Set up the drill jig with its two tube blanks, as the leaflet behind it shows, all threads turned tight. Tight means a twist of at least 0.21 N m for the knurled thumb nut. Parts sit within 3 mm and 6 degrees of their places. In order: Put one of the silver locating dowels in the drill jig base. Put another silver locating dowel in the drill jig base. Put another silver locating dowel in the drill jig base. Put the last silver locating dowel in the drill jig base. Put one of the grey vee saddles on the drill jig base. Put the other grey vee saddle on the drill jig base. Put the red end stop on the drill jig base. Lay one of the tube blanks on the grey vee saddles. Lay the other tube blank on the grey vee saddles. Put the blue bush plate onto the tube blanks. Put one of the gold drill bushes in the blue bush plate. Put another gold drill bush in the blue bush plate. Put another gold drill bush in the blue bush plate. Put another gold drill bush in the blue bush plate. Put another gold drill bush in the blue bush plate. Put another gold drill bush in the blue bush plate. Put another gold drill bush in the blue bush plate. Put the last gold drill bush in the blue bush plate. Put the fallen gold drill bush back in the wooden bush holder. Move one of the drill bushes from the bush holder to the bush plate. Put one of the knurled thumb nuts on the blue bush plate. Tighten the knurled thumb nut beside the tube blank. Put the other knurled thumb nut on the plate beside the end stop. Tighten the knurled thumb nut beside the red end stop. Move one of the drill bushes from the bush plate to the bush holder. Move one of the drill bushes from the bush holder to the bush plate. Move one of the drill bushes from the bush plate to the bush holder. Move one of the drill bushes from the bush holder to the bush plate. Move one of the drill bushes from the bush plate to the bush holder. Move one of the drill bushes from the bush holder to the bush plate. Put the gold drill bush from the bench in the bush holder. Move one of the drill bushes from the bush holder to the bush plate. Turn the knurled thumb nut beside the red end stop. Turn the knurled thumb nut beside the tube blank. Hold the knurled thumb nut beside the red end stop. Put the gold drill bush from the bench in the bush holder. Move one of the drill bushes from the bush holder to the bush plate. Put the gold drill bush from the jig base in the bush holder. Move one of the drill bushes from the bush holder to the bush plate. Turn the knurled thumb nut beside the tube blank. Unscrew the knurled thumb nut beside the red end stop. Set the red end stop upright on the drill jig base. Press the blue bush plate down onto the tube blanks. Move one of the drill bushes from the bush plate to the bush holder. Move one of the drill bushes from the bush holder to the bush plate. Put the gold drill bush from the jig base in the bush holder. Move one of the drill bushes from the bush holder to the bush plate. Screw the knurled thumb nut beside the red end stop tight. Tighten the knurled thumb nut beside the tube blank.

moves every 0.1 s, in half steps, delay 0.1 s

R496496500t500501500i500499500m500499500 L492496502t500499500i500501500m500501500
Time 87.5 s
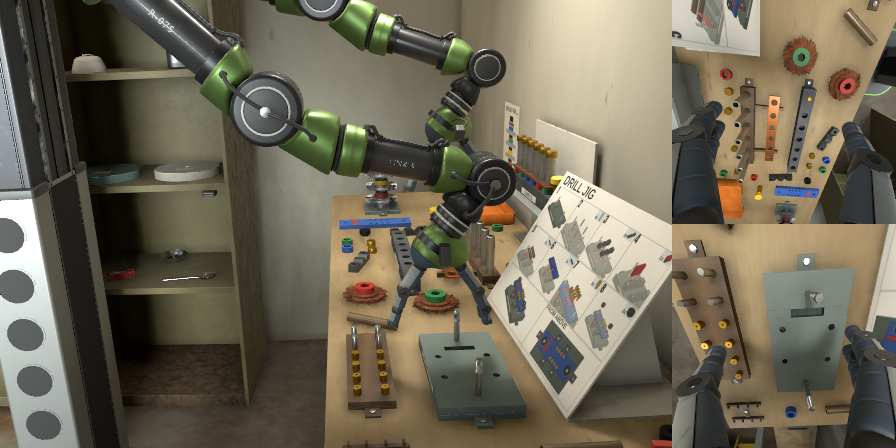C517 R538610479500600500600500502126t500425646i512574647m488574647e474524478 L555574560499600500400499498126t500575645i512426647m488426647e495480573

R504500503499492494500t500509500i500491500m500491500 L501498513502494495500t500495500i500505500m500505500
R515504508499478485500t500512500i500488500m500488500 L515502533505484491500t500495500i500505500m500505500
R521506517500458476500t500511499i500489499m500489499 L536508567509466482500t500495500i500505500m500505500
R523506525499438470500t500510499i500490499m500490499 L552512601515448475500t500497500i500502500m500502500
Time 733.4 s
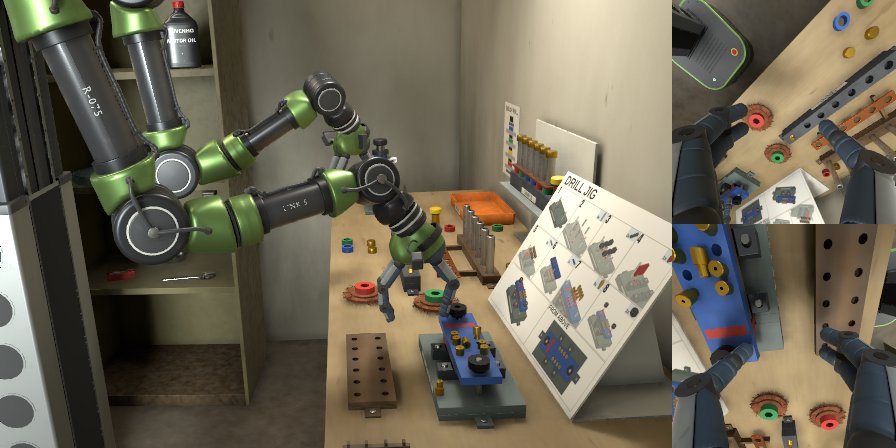C517 R531612489501600500400501504074t500456646i512547647m488547647e432560460 L508583584500600500575500566078t500548646i512453647m488453647e416563564

R538498482
R537496489
R525496493
hold
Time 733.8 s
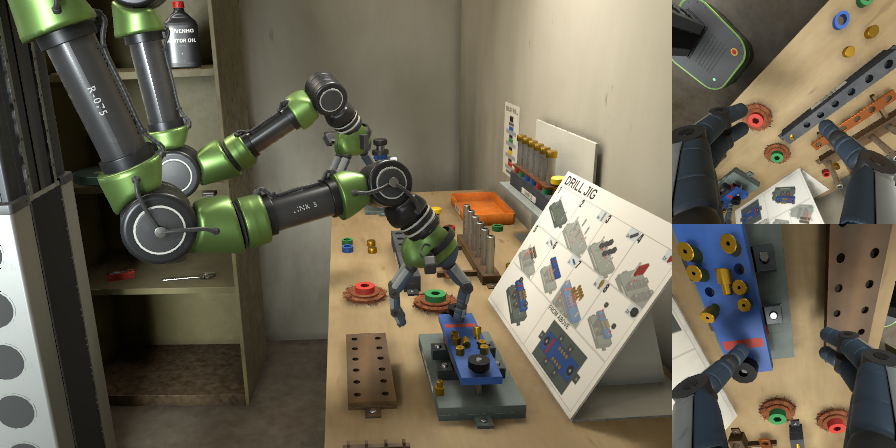C517 R536612486500600500400500504079t500451646i512547647m488547647e435560460 L508584585500600500575500566078t500548646i512453647m488453647e416563564

hold
hold
hold
R498476501t500503500i500496500m500496500
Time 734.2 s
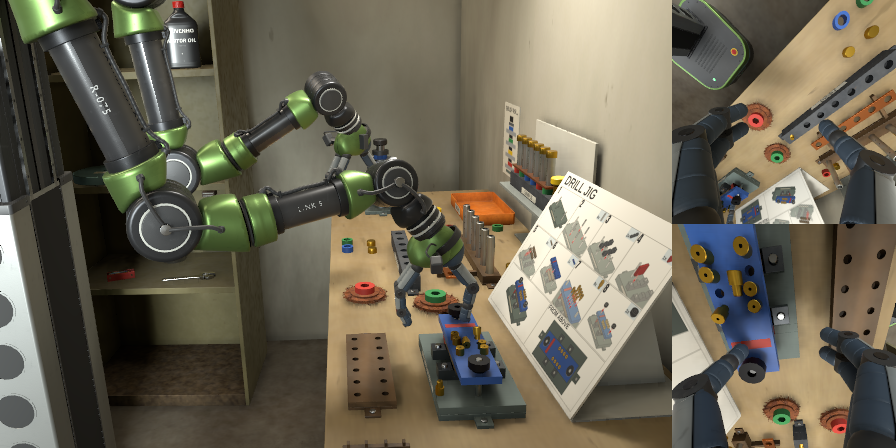C517 R537612485500600500400500504079t500451646i512547647m488547647e436559460 L508583584500600500575500566078t500548646i512453647m488453647e416563564

R501458502496502500500t500504500
R517460508478510499500
R534478515460518499500t500503500i500497500m500498500
R548502522447522501500t500509499i500493499m500493499
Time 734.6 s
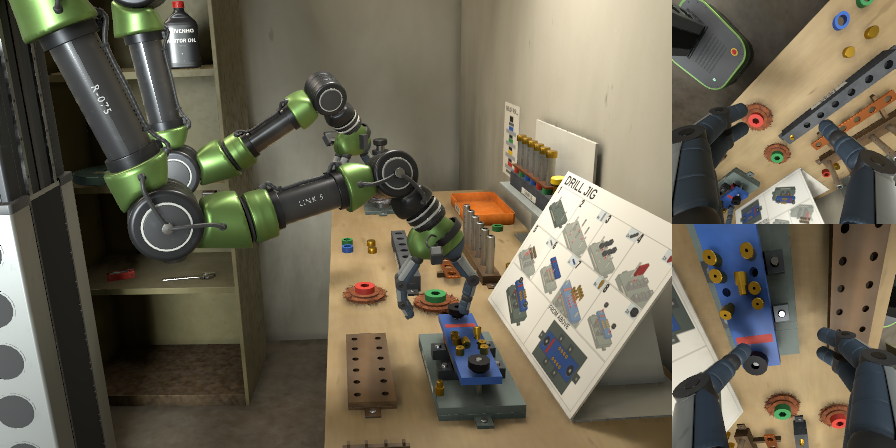C517 R537608485500600497400501505072t500454646i512544647m488544647e437559461 L508583584500600500575500566078t500548646i512453647m488453647e416563564

R552514526444524502500t500502500i500498500m500498500
R544516523450520502500t500499500i500502500m500501500
R533514518461516501500t500496500
R518508509i500502500
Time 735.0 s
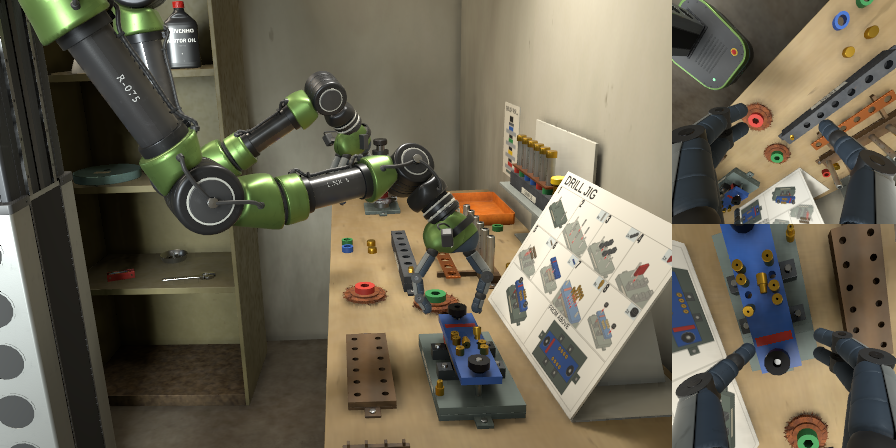C517 R545609488497595470401502517066t500458646i512541646m488541647e451552471 L508584585500600500575500566078t500548646i512453647m488453647e416563564

hold
R500500500496502500500
hold
hold
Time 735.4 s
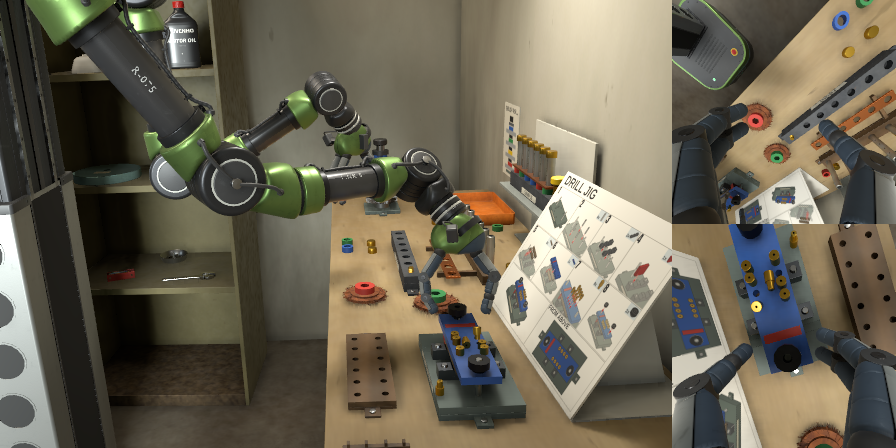C517 R547610489495592461402504521070t500456645i512543646m488542647e456548476 L508583585500600500575500566078t500548646i512453647m488453647e416563564

hold
R499498498m500510500
Rm500512501
Rm500513500
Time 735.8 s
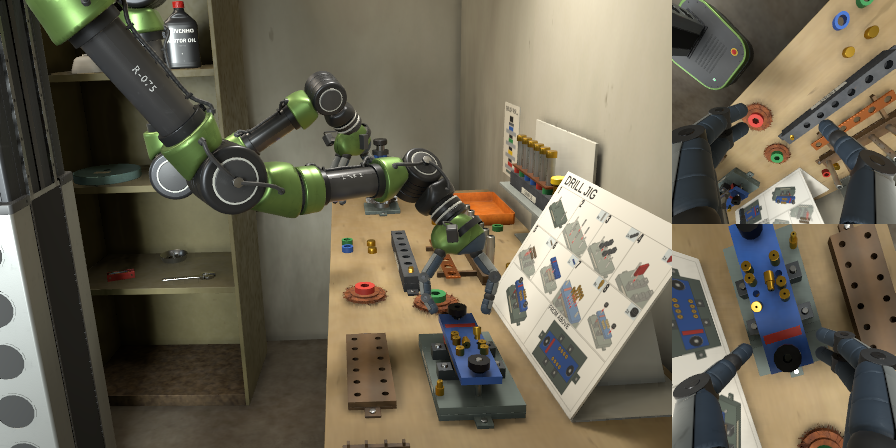C517 R547610489495592460402504521071t500456645i512543646m488545647e457548476 L508584585500600500575500566078t500548646i512453647m488453647e416563564

Rm500511500
Rm500510500
Rm500508500
Rm500508500
